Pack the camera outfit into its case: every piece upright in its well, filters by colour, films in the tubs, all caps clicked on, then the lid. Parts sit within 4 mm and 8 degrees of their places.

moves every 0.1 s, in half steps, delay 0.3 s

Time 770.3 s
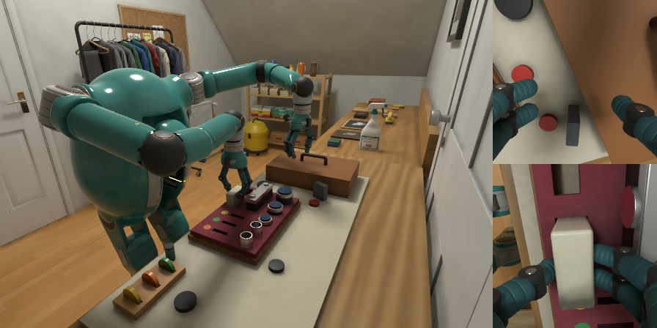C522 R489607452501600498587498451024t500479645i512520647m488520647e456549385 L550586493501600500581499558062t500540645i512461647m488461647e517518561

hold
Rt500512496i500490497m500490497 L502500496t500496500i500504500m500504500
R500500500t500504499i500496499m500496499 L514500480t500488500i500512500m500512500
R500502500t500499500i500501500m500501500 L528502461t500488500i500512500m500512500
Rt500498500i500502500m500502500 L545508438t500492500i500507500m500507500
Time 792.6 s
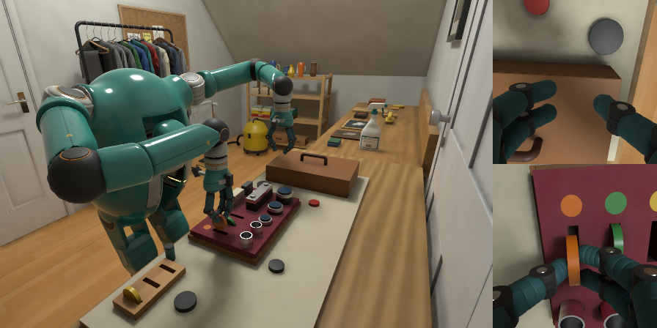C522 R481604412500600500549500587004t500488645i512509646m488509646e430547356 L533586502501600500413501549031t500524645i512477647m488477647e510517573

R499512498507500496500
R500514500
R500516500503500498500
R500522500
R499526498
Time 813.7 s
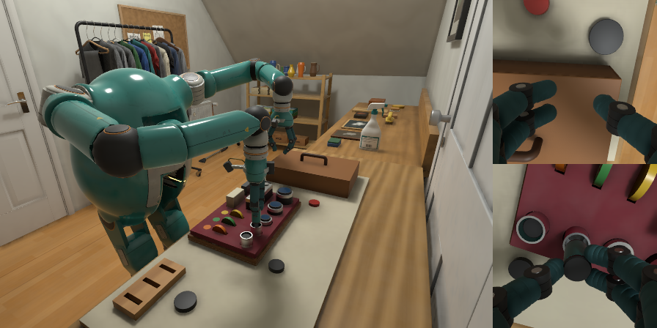C522 R506597410500600499509501600015t500483645i512516646m488516646e444540366 L533586502501600500413501549031t500524645i512477647m488477647e509517573

R500514500
R500522500
R500530500
R500530500
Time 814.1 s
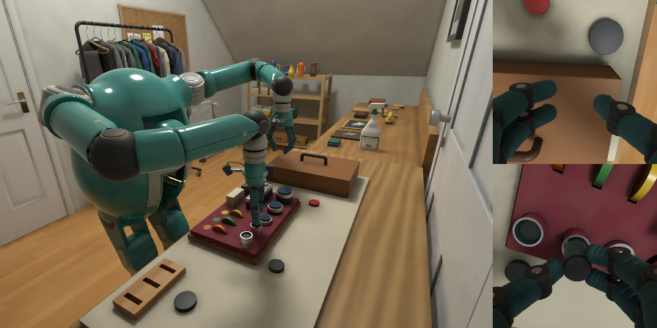C522 R506599410501600502509498600015t500483645i512516646m488516646e443542365 L533586502501600500413501549031t500524645i512477647m488477647e509517573

R500524500
R500514500
hold
hold
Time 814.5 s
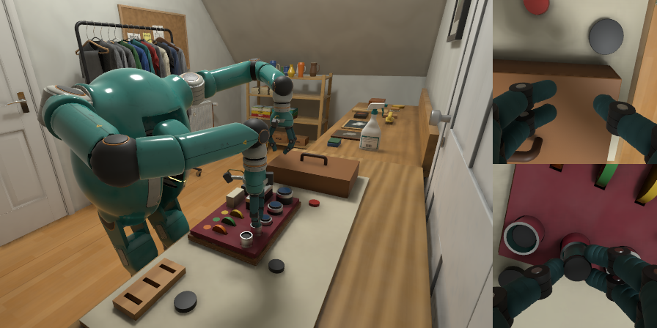C522 R506604410501600502509498600015t500483645i512516646m488516646e443545366 L533586502501600500413501549031t500524645i512477647m488477647e509517573

R500502500t500507498i500495498m500495498
Rt500502499i500498499m500498499
Rt500499500i500501500m500501500
R501500497t500498500i500502500m500502500
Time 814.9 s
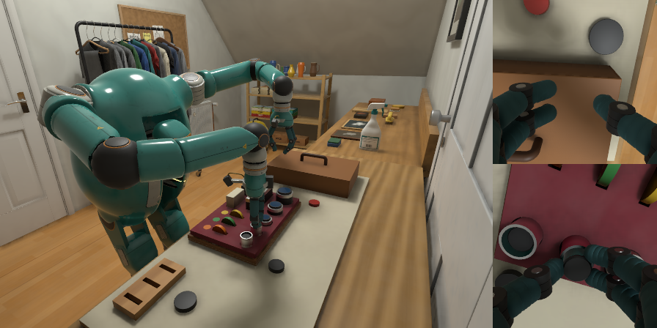C522 R506606410501600502509498600015t500483645i512516646m488516646e443546366 L533586502501600500413501549031t500524645i512477647m488477647e509517573

R507492484500502500500t500497499i500504500m500504500
R517482465500504500500t500496500i500505500m500505500
R532482438498508501500t500496500i500505500m500505500
R540494417498512501500
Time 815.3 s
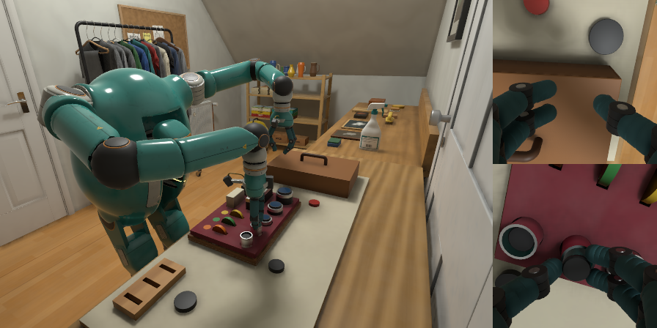C522 R506606409501600502509498600019t500481645i512517646m488517646e443546366 L533586502501600500413501549031t500524645i512477647m488477647e509517573

R543516414498512501500e508494507
R539536423498512501500e512504514
R524546449498508501500e511516515
R510546478497506499500e506520510
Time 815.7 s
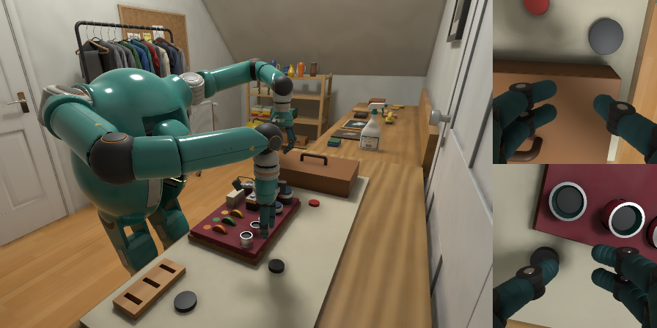C522 R513604395501600501516499599028t500477645i512522646m488522646e443544365 L533586502501600500413501549031t500524645i512477647m488477647e509517573

R503528494e502512503
Re500504500
R500502500500500500500
hold
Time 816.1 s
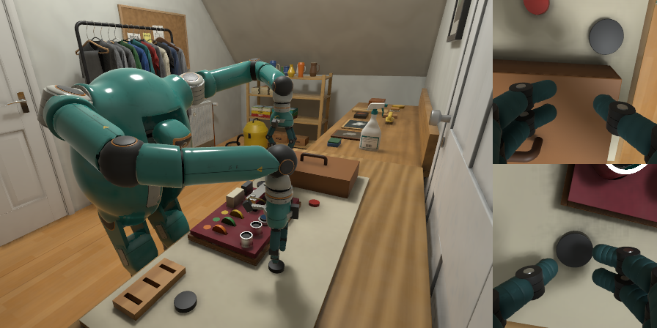C522 R518613385500600500522500598028t500477645i512523646m488522646e445546368 L533586502501600500413501549031t500524645i512477647m488477647e509517573

hold
Rt500495500i500504500m500505500
Rt500490500i500510500m500510500
hold
Ri500506500
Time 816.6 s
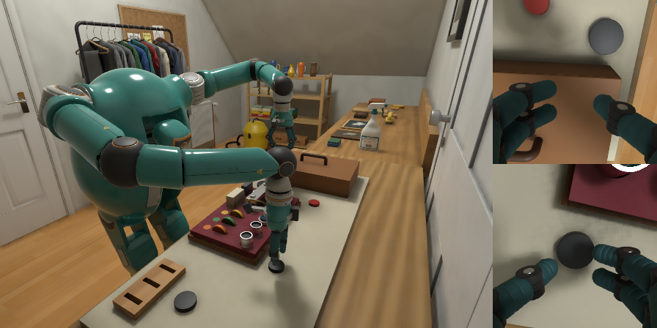C522 R518613385500600500522500598028t500477645i512523646m488522646e445547368 L533586502501600500413501549031t500524645i512477647m488477647e509517573

hold
hold
R500502500
R500518500
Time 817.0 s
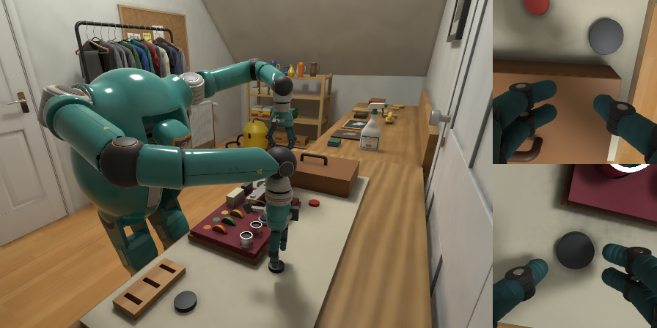C522 R518613385500600500522500598047t500468645i512531646m488531646e445547368 L533586502501600500413501549031t500524645i512477647m488477647e509517573

R500536500
R500538500
R500528500
R500516500
hold
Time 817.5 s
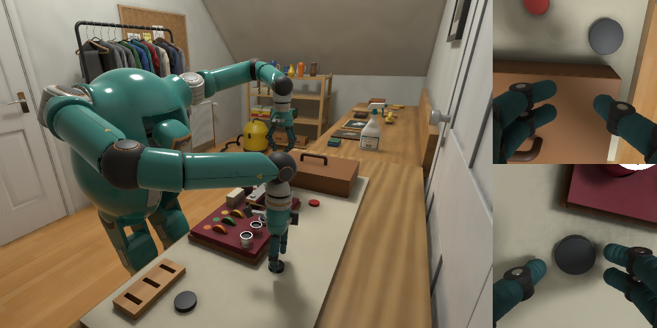C522 R518618385500600500522500598048t500467645i512532646m488532646e445549369 L533586502501600500413501549031t500524645i512477647m488477647e509517573

hold
hold
R500504500t500505500i500496500m500496500
R500506500
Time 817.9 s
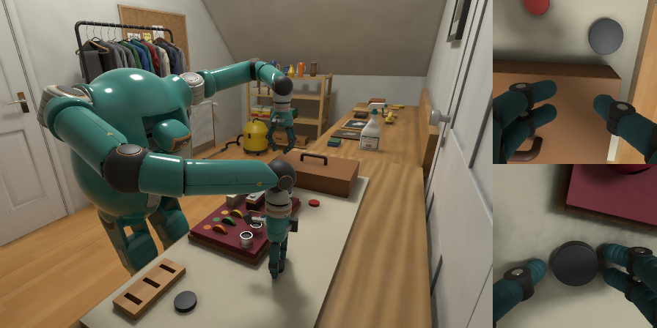C522 R518621385500600500522500598048t500467645i512532646m488532646e445551370 L533586502501600500413501549031t500524645i512477647m488477647e509517573

hold
Rt500505500i500496500m500496500
Ri500496500m500496500
Rt500505500i500496500m500496500
Rt500505500i500496500m500496500
R498502501i500496500m500496500
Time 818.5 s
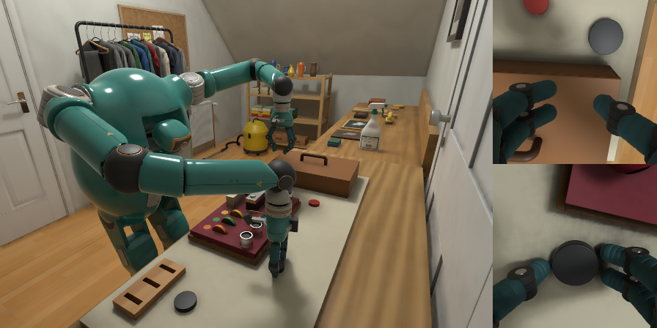C522 R518621385500600500522500598041t500470645i512529646m488529646e445551370 L533586502501600500413501549031t500524645i512477647m488477647e509517573

R499484503500494500500t500505500i500496500m500496500
R499458510500486500500t500500499i500501500m500496500
R497430531500474500500t500503499i500498500m500499500
R491422558500462500500t500508498i500495499m500496499
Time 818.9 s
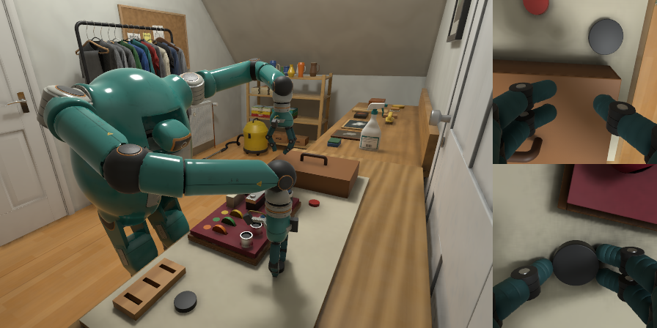C522 R518621385500600499522501598035t500473646i512525646m488525646e445551370 L533586502501600500413501549031t500524645i512477647m488477647e510517573

R489442589501452502500t500512497i500491498m500493498
R487464611501446502500e523480521
R486484614503448501500t500511497i500490498m500491498
R487496604502456499500
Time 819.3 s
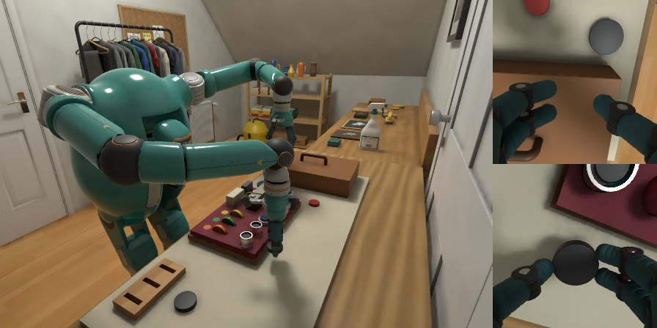C522 R517608392500600499503501600034t500474645i512525647m488524647e445545368 L533586502501600500413501549031t500524645i512477647m488477647e509517573

R490508579500470500500
R494516550501482502500m500492498
R497512523
R498506505
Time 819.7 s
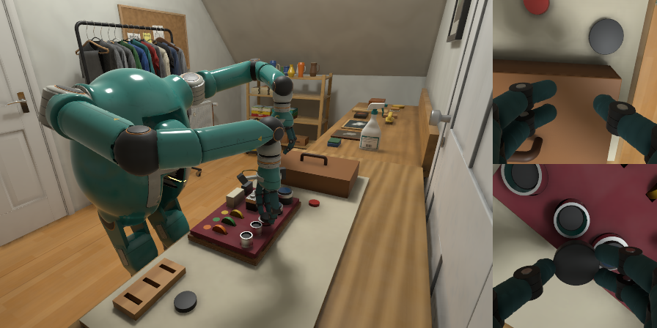C522 R514603416501600500466500594032t500475645i512524647m488524646e451543374 L533586502501600500413501549031t500524645i512477647m488477647e510517573

hold
hold
R502510499t500510497i500492498m500493498
R503518501498500501500t500509498i500493498m500494498
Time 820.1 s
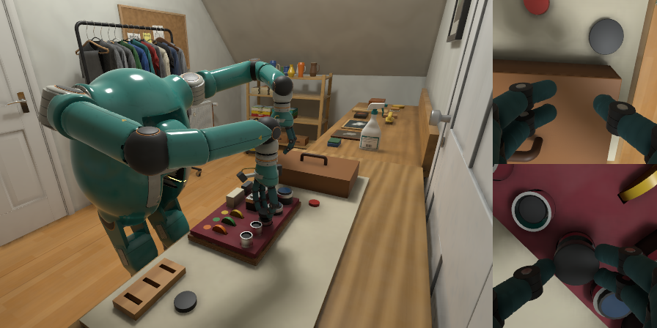C522 R513606423500600500458500591032t500475645i512524647m488524646e453544377 L533586502501600500413501549031t500524645i512477647m488477647e509517573

R503522501t500508498
R502522499t500507498i500494498m500495499
R499514498
Ri500495499m500496499
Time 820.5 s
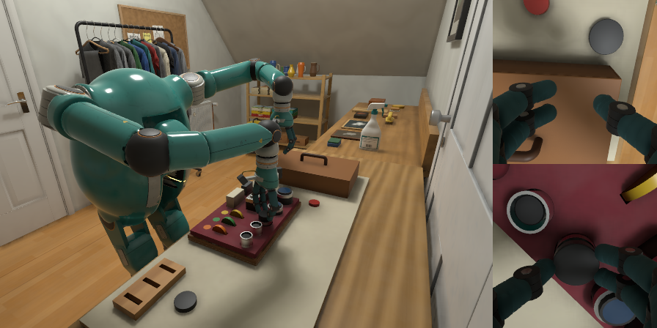C522 R513608423499600500458500591032t500475645i512524647m488524646e453545378 L533586502501600500413501549031t500524645i512477647m488477647e509517573

Rt500506499
hold
Rt500509498i500493499m500494499
Rt500519493i500485495m500486496
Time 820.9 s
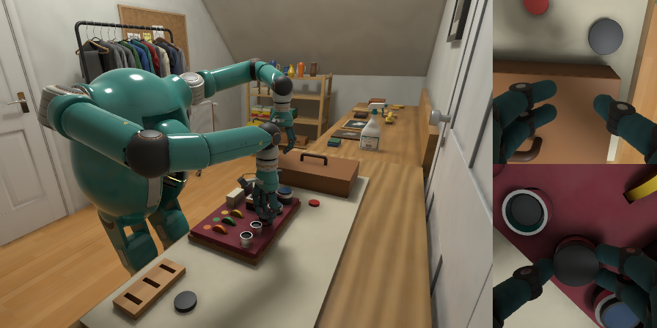C522 R513610423500600500458500591032t500475645i512524646m488524646e453546378 L533586502501600500413501549031t500524645i512477647m488477647e509517573

R500508500t500530487i500477492m500478492
R500512500t500532485i500474490m500476491
R500516500
R497520499
R499520498
Ri500475491
hold
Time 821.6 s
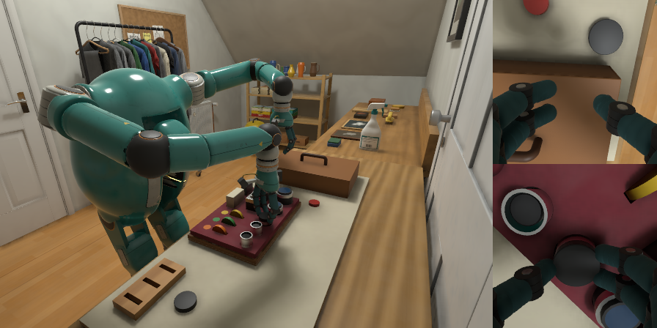C522 R513610423500600499458500591030t500476644i512524646m488523646e453546378 L533586502501600500413501549031t500524645i512477647m488477647e510517573

R498518501498500501500
R498518501
hold
R497514499
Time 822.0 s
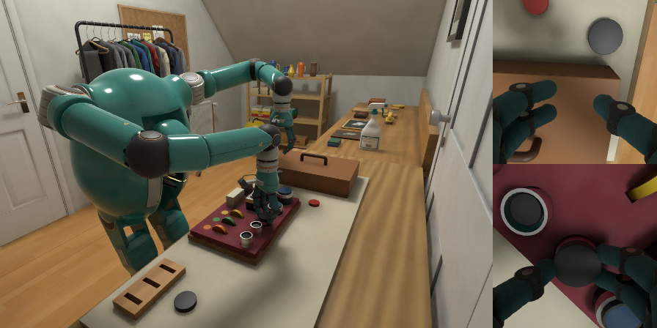C522 R513610423500600499458501591030t500477644i512525646m488523646e453547378 L533586502501600500413501549031t500524645i512477647m488477647e510517573

R497500499
R498488501
R498488501
hold
hold
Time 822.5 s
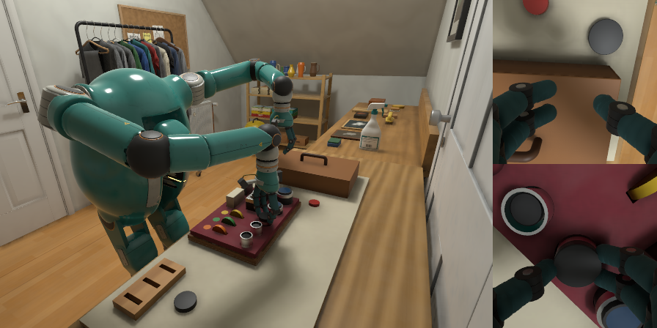C522 R513610423500600499458501591030t500477644i512525646m488523646e453546378 L533586502501600500413501549031t500524645i512477647m488477647e510517573

hold
R500508500
R502512499
hold
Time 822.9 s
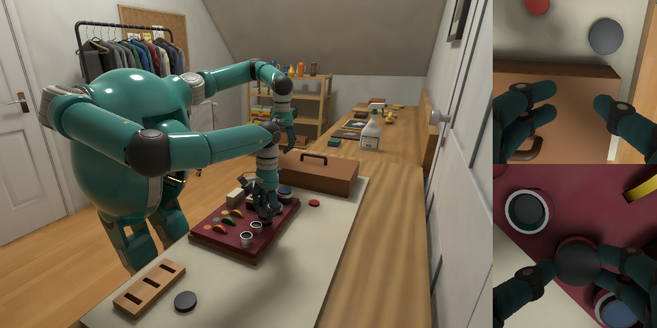C522 R513609423500600499458501591030t500477644i512525646m488523646e453546378 L533586502501600500413501549031t500524645i512477647m488477647e509517573

R500504500
hold
hold
hold
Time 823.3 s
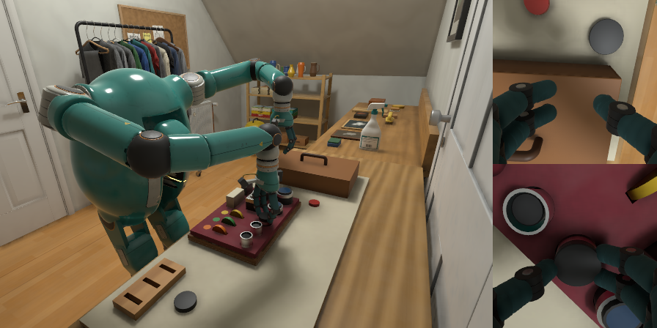C522 R513610422500600499458501591030t500477644i512525646m488523646e453546378 L533586502501600500413501549031t500524645i512477647m488477647e509517573

hold
Rt500516494i500486496m500487496
R498504501t500501500i500499500m500499500
Rt500499500i500501500m500501500
Rt500498500i500503500m500503500
Rt500497500i500504500m500504500
R499500498t500495500i500505500m500506500
R498480497500504500500t500494501i500503500m500505500
R491460489500512500500t500496501
R470460459500530500500e473476456
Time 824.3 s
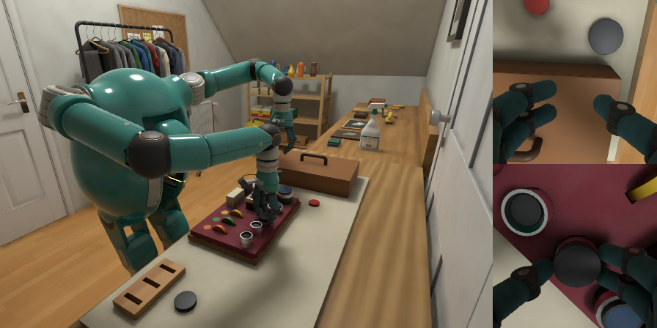C522 R513610423500600499458501591036t500473644i512528647m488526646e453547378 L533586502501600500413501549031t500524645i512477647m488477647e509517573

R448470428500548500500
R434480411500564500500
R428490405500574500500
R425496400501582502500
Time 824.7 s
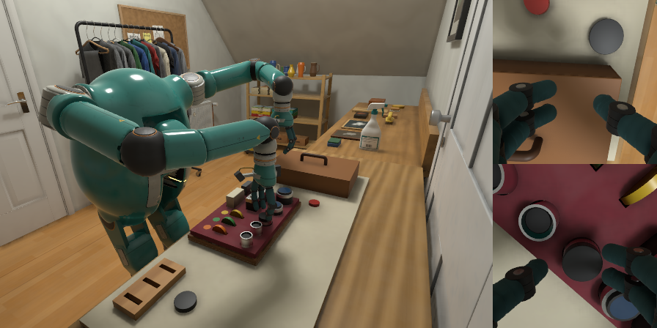C522 R510604419500600499469501595045t500468645i512531647m488531646e450543374 L533586502501600500413501549031t500524645i512477647m488477647e509517573

R425500400501586502500
R425502400500588500500e400488442
R426504402500586500500
R427508404500582500500
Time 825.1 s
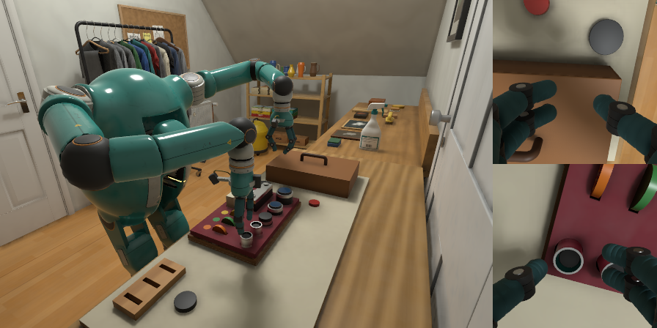C522 R495601398500600499523501597046t500468645i512531647m488531646e432542356 L533586502501600500413501549031t500524645i512477647m488477647e509517573

R427516404501580502500
R436528415500570500500
R446542429500560500500
R467548454500542500500
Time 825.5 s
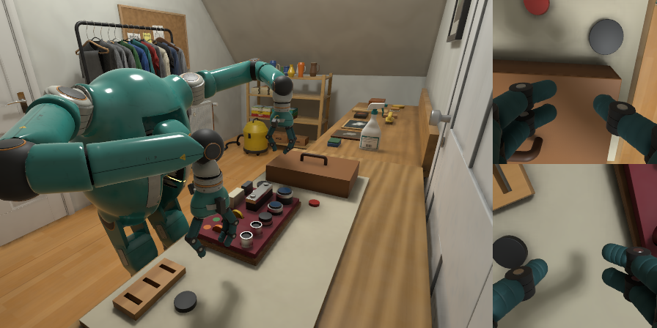C522 R478602376500600500577500563046t500468645i512531647m488531646e410540345 L533586502501600500413501549031t500524645i512477647m488477647e509517573

R484544477498528501500
R493526492498514501500
R499508498
hold
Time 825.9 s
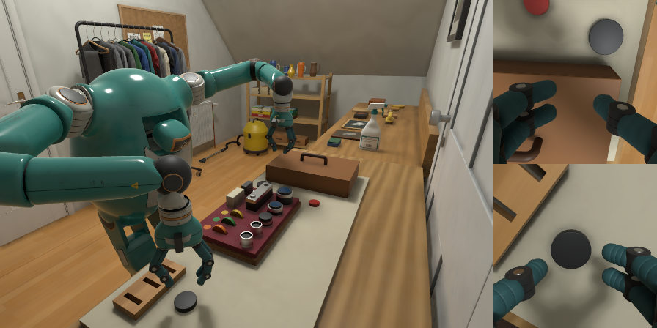C522 R467610361500600500597500523046t500468645i512531647m488531646e395541342 L533586502501600500413501549031t500524645i512477647m488477647e509517573

hold
R500520500t500496500i500505500m500504500
R503538501t500495500i500506500m500505500
R501538502t500495500i500505500
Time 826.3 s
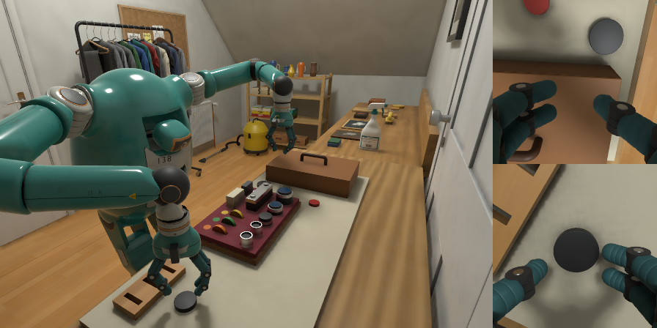C522 R466613360500600500599500517046t500468645i512531647m488531646e394542342 L533586502501600500413501549031t500524645i512477647m488477647e509517573

R500528500
R500516500
hold
hold
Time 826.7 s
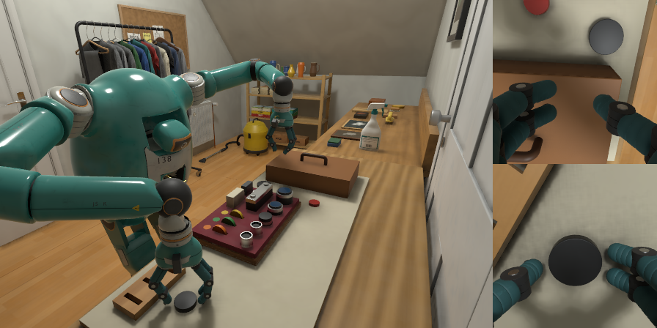C522 R467620360500600500599500517055t500463645i512536647m488535646e395545343 L533586502501600500413501549031t500524645i512477647m488477647e510517573

R497504499t500504500i500496500m500496500
R497506499501500502500t500505500
Rm500496500
Rt500505500i500495500m500495500
Rt500505500
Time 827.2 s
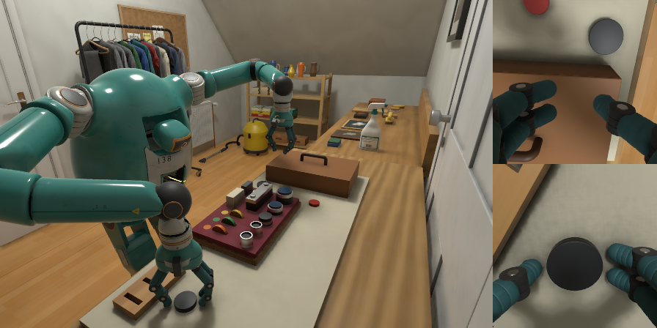C522 R467621360500600500599500517054t500464645i512535646m488534646e395546343 L533586502501600500413501549031t500524645i512477647m488477647e509517573

Rt500505500i500496500
Rt500505500i500495500m500496500
R500504500t500505500m500496500
R501486502t500505500i500496500m500496500
R503464505t500500499i500499500m500501500
R513436518t500504499i500497500m500497500e510468497
